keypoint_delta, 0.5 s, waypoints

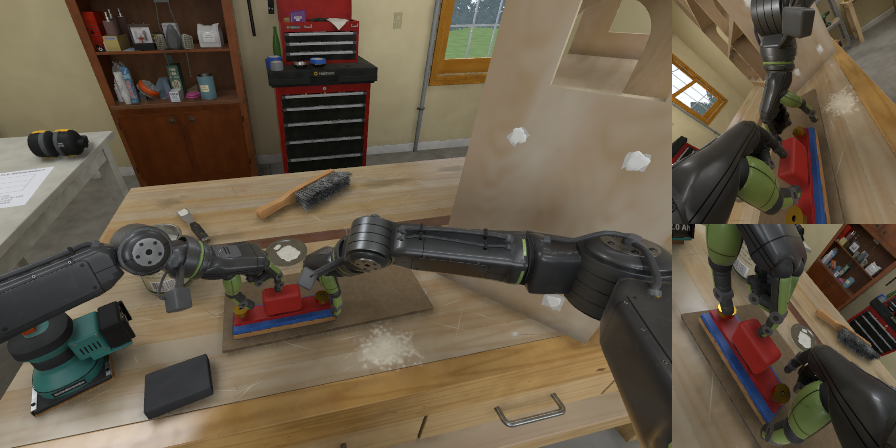R -28 492 432, -1 100 -1, -62 0 78, 51, tips 15 2 124, 15 92 126, 6 44 74, -10 40 66, -21 40 59. L -132 451 399, 20 97 12, -83 24 -51, 25, tips 15 -19 124, 15 -74 126, 6 -43 74, -10 -40 66, -22 -39 59. Base. Head -12 36. Camera 553, 0 59 81, 100 0 0

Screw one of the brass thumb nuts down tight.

R500500501518501477483501522t500488500i507511500m499539547r500500500l500500500 L502512500497499498490504494t500501500i500503500m500500500r500500500l501500500 B500500500
